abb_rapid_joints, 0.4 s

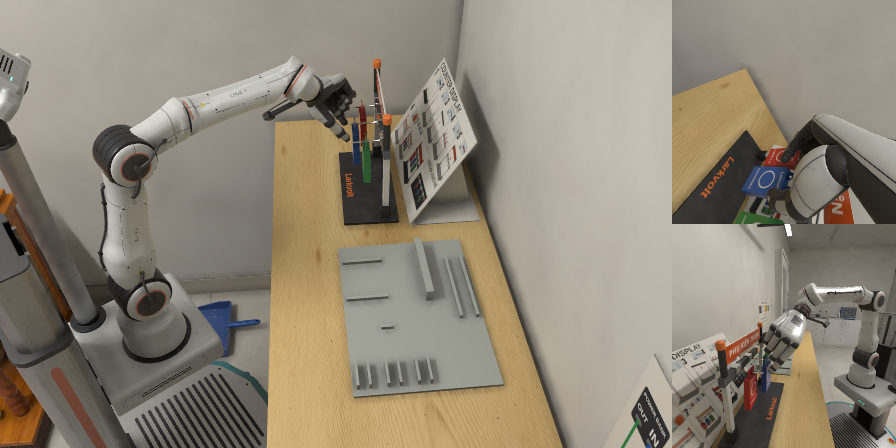R joints -2 4 90 -145 -49 118, 707 68 214, 43 -28 -86, 56 83 1, 30, tips 21 31 176, 22 102 178, 9 62 105, -14 57 94, -31 55 85. Torso joints 348. Base. Camera -112 -1056 1168, 42 60 -68, 80 -60 -3
MoveAbsJ [-2.2,3.9,90.1,-145.2,-49.4,118.2], vmax, fine, tool0;
g_MoveTo 29.7;
Set_thumb [21.1,30.8,176.4];
Set_index [21.7,101.8,178.3];
Set_middle [8.9,61.8,105.4];
Set_ring [-13.8,57.3,94.1];
Set_little [-30.6,55.1,84.9];
Set_torso [348.1];
Set_base [0.0,0.0,0.0];

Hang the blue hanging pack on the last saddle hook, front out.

MoveAbsJ [-2.4,3.9,88.9,-146.4,-50.0,119.2], vmax, fine, tool0;
g_MoveTo 7.4;
Set_thumb [21.2,46.6,176.5];
Set_index [21.8,86.6,177.5];
Set_middle [8.6,61.5,105.4];
Set_little [-30.3,55.1,85.0];
Set_base [-0.2,0.2,0.0];
